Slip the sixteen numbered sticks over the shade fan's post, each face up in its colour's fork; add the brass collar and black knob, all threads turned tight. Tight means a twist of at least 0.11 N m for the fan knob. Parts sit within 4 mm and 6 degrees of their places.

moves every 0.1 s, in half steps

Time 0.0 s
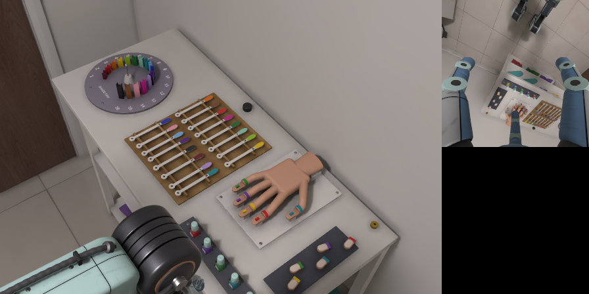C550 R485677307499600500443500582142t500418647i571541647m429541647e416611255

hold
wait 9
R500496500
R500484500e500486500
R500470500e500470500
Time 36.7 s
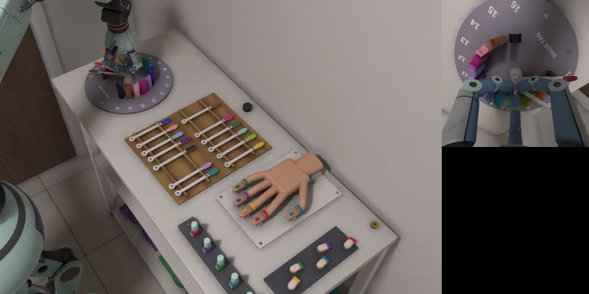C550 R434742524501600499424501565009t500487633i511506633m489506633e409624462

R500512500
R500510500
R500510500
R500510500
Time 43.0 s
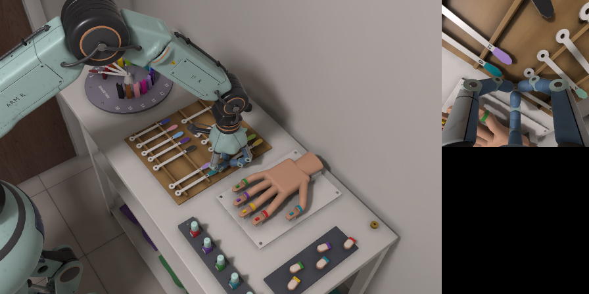C550 R508750441500600500568500573010t500488632i511507633m489507633e448627421

R481422521500490500500
R463414541500482500500
R440436568500472500500
R423470586500462500500
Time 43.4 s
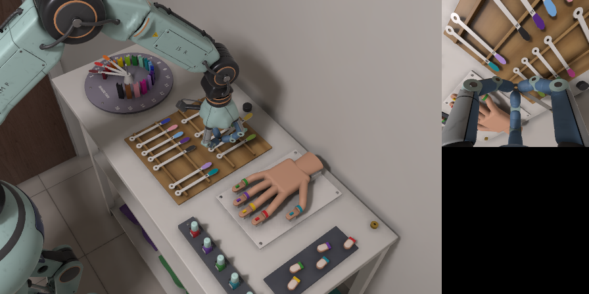C550 R500734450500600500558500581010t500488633i511507632m489507633e439615423

R414492597501454502500
R412498598501450502500
R414500597500448500500
R414500597500444500500
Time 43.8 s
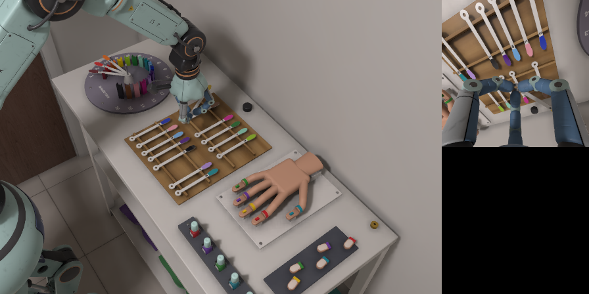C550 R481733471501600500525500597010t500488633i511507632m489507633e429611432

R413500595501444502500
R413500595501444502500
R415500595500446500500
R413502595500446500500
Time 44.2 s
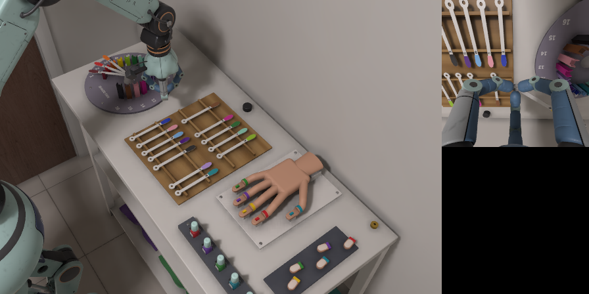C550 R463733491500600500484501599010t500488633i511507632m489507633e421611442

R412500598501450502500
R416500597501456502500
R417500594501462502500
R421500587503470501500
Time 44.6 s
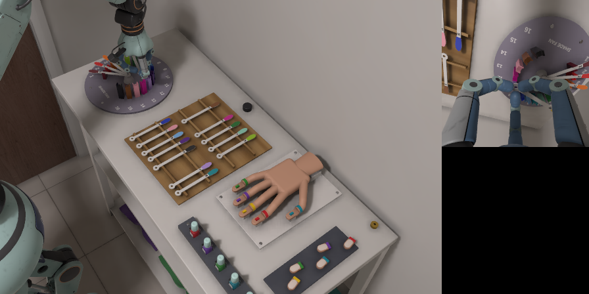C550 R444733512500600499451501587010t500488633i511507632m489507633e412615453

R436500569502484499500
R455500550
R477500526501500502500
hold
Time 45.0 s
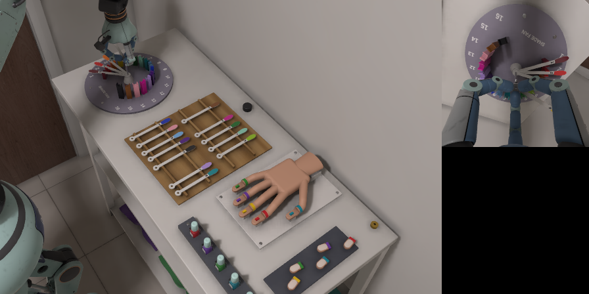C550 R433733523500600499445501583010t500488633i511507632m489507633e407618458

hold
hold
hold
R502506499502500499500
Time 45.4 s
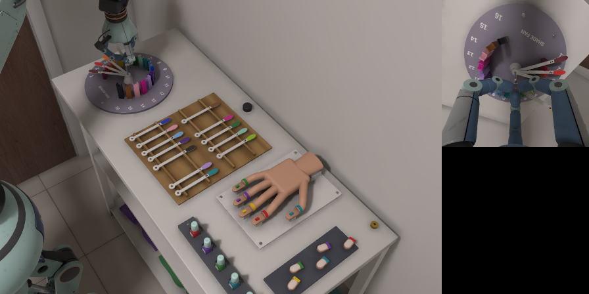C550 R433733523500600500445500583010t500488633i511507632m489507633e408618458

R502510499504500501500
R502512499
R502512499
R500512500
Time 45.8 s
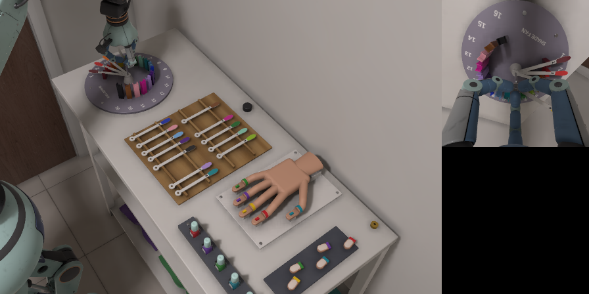C550 R434735523499600502445498583010t500488633i511507632m489507633e408619458

R500512500
R500512500
R500510500
R500510500
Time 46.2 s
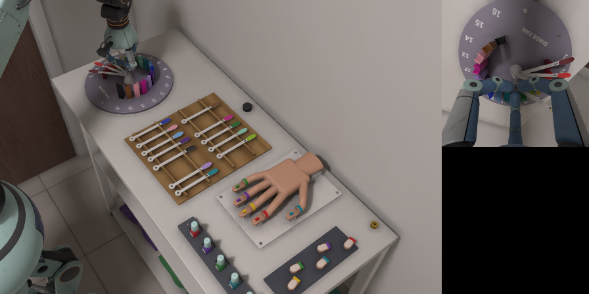C550 R434738523499600502445498583010t500488633i511507632m489507633e409620459

R500512500
R500512500
R500512500
R500514500
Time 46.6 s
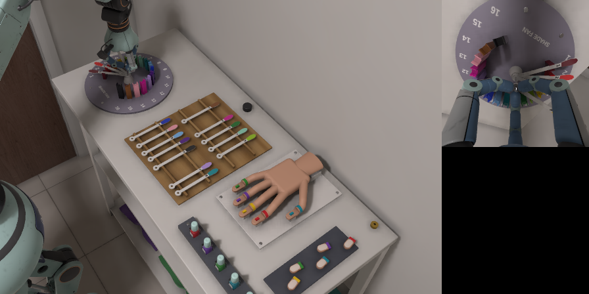C550 R434740523499600502445498583010t500488633i511507632m489507633e409622460

R500512500
R500510500
R500510500
R500512500
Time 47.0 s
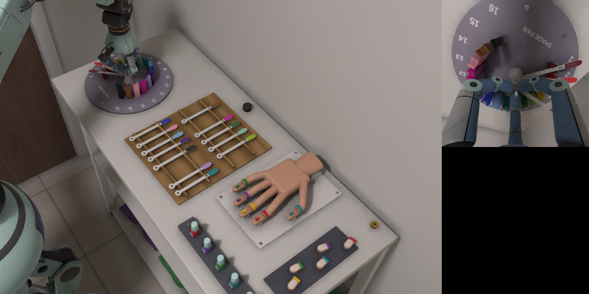C550 R434743523499600502445498583010t500488633i511507632m489507633e409623461

R500512500t500502499i497497498m505498497
R500512500
R500508500
hold
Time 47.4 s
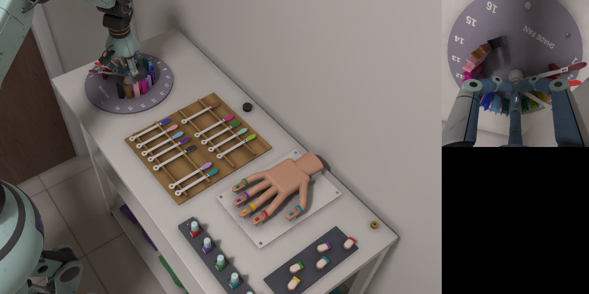C550 R434745523499600502445498583010t500488633i512507633m489507632e410625462

hold
R500502500495506497500
R500504500492508496500
R500510500494506496500
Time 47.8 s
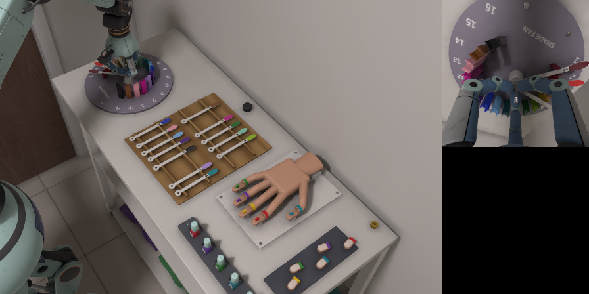C550 R434745523501600499448502585010t500488633i512506633m489507632e409626463

R500514500497502499500
R500512500
hold
hold
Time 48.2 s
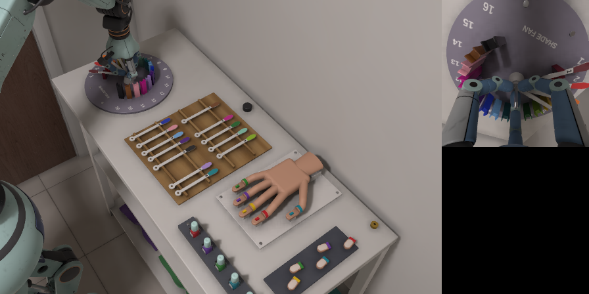C550 R434747523501600497448503586010t500488633i512507633m489507632e409627464

hold
R500500500i497498498m503499498
R500498500t500501499i499499499m501500499
R500496500t500499500i501501500m499501500
R500492500t500496500i503502500m497502500
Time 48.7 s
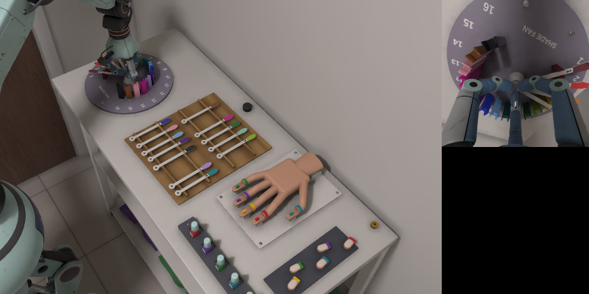C550 R434747523501600498448503586010t500488633i512507633m489507632e409627464

R500472500t500494500i505503500m495503500
R504448494500502500500i503502500m496502500
R526434470500506500500i502501500
R551434443500514500500
